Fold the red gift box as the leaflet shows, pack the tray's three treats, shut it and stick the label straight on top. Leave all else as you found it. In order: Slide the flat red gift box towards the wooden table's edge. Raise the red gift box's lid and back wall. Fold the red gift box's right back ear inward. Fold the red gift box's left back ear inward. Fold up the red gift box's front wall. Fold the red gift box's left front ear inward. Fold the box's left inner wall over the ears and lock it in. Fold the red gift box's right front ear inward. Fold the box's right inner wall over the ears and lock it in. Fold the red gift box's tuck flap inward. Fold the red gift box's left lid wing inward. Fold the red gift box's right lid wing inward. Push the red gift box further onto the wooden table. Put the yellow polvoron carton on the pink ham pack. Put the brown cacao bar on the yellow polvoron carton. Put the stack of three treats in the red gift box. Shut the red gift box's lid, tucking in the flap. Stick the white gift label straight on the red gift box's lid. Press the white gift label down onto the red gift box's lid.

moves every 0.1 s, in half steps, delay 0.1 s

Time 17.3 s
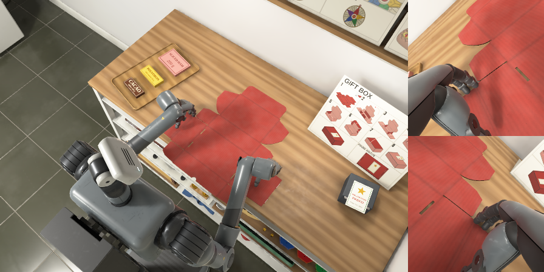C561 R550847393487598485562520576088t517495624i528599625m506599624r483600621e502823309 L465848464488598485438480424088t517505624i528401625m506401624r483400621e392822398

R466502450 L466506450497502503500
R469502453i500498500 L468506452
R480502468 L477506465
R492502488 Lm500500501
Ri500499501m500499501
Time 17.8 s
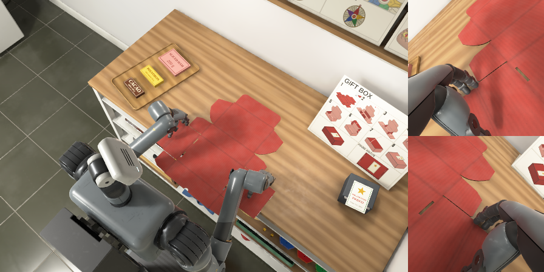C561 R542847382487598485562520575088t517495624i528598624m506600624r483600621e493825297 L457848453487598485437481425088t517505624i528401625m506401625r483400621e384825388

hold
Lm500499500
Li500499500
R502500501i500501500 L500504497t500498500i500502500m500501500r500502500
R506472505502498501500 L511486483500500500500t500493500i499508500m500507500r501507500
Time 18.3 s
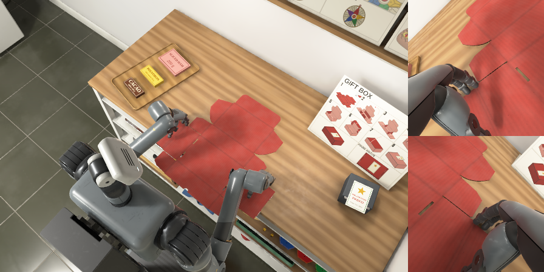C561 R542847382487598484562520575088t517495624i528598625m506599625r483600621e493825297 L457848453487598485437480425088t517505624i528401625m506402625r483400621e384825388

R514438509504492498500m500500499 L529464462504500495500t500488500i499506501m500500499r501512500e500500500
R521436510508484496500i500500499 L540466437508500494500t500488500i500498500m500498500r501512500e484498497
R525458505511476496500 L542488413509500492500t500489500m500496500r501511500e479502472
R526478504514472496500 L543504400511500491500t500496500i500505500m500506500r500501500e483506452
R527490502515470494500 L544510398511500491500t500501500i500501500m500501500r500501500
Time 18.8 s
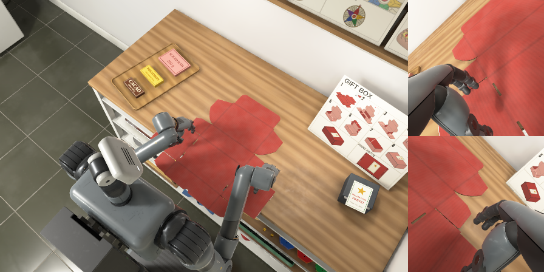C561 R547835384491599489551514585088t517495624i528598625m506599624r483600621e499824300 L467843437492599491436488424071t517490624i528404625m506402625r484416621e382825385

R527494502515470494500 L544512401511500491500t500498500i500505500m500505500r500503500
R526494504515470497500 L543510406511500491500i499508500m500509500e487500468
R526496504515472497500 L529508435506502492500i499511500m500512500e488500487
R524496502515472494500 L509504477t500498500i500501500m500501500r500496500e493500496
R524498502515470494500 Lt501482498i500506500m500503500r500498500
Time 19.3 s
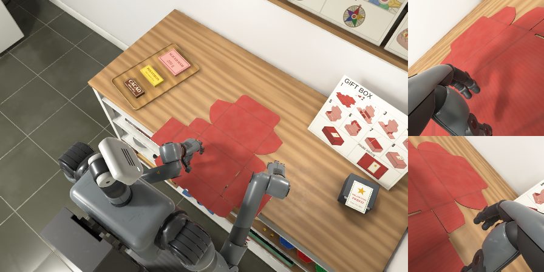C561 R555834386497600502525499597088t517495624i528599624m506599624r483600621e504822296 L477845415500600500436500424056t517488624i527416625m506415625r484419621e379826375

R527498502515470494500 Lt499500500i500503500m500504500r500501500
R527498502515472494500 L500500500t499504500m500505500
R526496501514472496500 Li500501500m500503500
R517496501510482498500
R507498501504494498500
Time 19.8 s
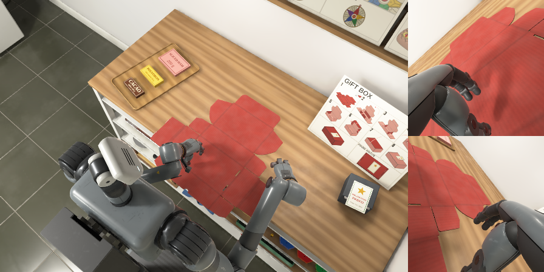C561 R562833387499599515497485599088t517495624i528599624m506599624r483600621e509819294 L477845415500600500435500424052t516487624i527419625m506418625r484419621e379826375

hold
hold
hold
Rt511506502i501506499m500502500
Rt540528499i502518493m500515499r499506499
Rt556556483i503529485m500529495r499515496
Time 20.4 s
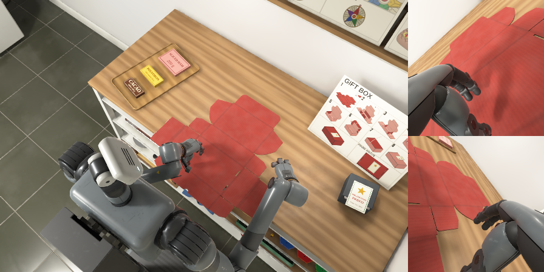C561 R562833387500599516496484599088t520496624i529600624m506599624r483600621e510819294 L477845415500600500435500424052t516487624i527419625m506419625r484419621e379826375

Rt544577463i504534476m500540486r497532486
Rt504580453i503523482m500533483r497533483
Rm500519487r498522486
Ri501506494m500510491r499510491
Rm500506494r499505495
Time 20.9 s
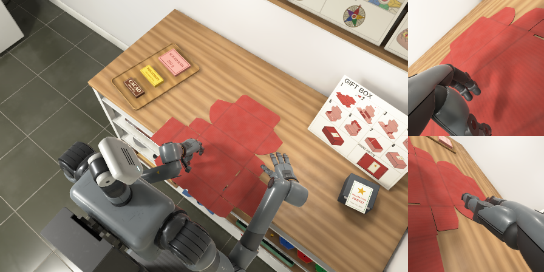C561 R562833387500599516496484599033t571594578i533639600m506647608r479638604e510819294 L477845415500600500435500424052t516487624i527419625m506419625r484419621e379826375

Rt494504498r499505494 L500502500
Rt495503499 L497512500
Rr500502497 L496526499
Rr500502497 L496528499
L497520500
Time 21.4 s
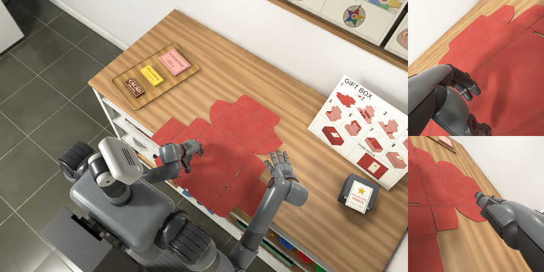C561 R562833387500599516496484599028t558603574i533643596m506653602r478642600e510819294 L476849415500600500435500424052t516487624i527419625m506419625r484419621e377825374

L500516500
L498518499
L497520497505500497500
R503504503 L497520497512500492500t501500500
R517524514500494500500 L495520496515500489500t501499500i500499499
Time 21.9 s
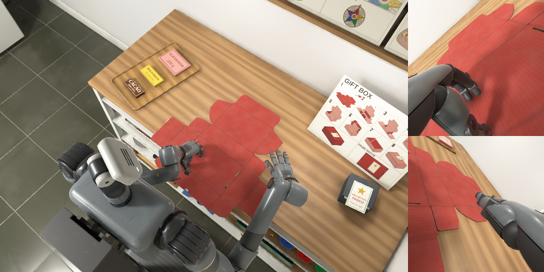C561 R562833386500599516496484599028t558603574i533643596m506653602r478642601e510819294 L476850415503600502436503424052t516488623i527420625m506419624r484419621e375825373

R535550530502486501500 L495520496515500489500
R548564536502482501500 L497520497515500489500
R548566536503482500500 L498520499516500487500i500499500
R531566537503486500500 L498520499512500492500t502499501
R509568539501492498500 Lt502498501
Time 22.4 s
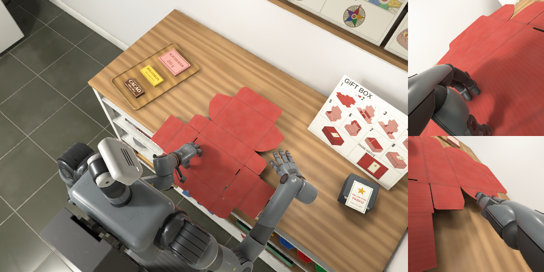C561 R570845393497599517484483597028t558603574i533643596m506653602r478642601e517816301 L476850415515597517437522425053t516489623i527420624m506419624r484419621e367823370

R490556549501496498500 Li500499501
R480538561 Lt502498500
R473522572
R472510576 Lm500500501
R482502555 L502522504492500506500m500500501
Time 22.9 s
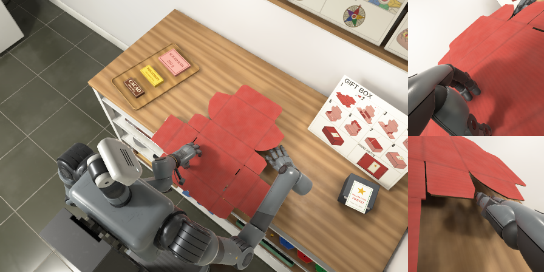C561 R567858408496598517480482596028t558603574i533643596m506653602r478642601e518816312 L475850414516597519438525426053t516488624i527419625m506419624r484419621e366822369

L503524505487500512500t503498500
R500502506500500500500 L505528507484500516500
L505532507481500516500
L503534505480500517500
L503538503480500517500m500499501
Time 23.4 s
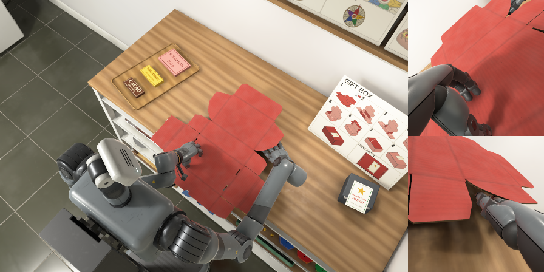C561 R565858414497598517480482596028t558603574i533643597m506653602r478642601e517816316 L476850415509599509436513424053t516489623i527420625m506420624r484419621e371824371

L502540501484500516500t503496500
R503500503i500501499 Lt503496501i500498501
Lt503495501m500498502
Ri500501498 Li500497501
R502504507i500500499
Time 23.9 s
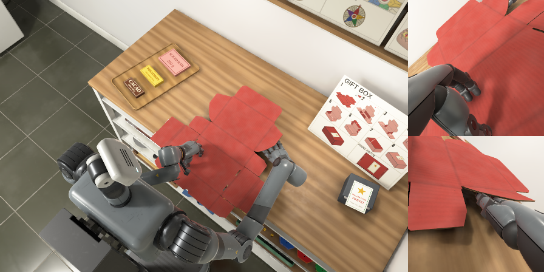C561 R565858414497598517480482596028t558603574i533643596m506653602r478642601e517816316 L476850416503600502435503424052t517489624i527420625m506420624r484419621e376825373

R496516536499498502500 L498536499t503495500m500497501
R488532573499494502500 L498530499i500497500
R484518581497492500500i500499500
R488490561494490498500
R493452530490486497500i500501499 Lt500497500
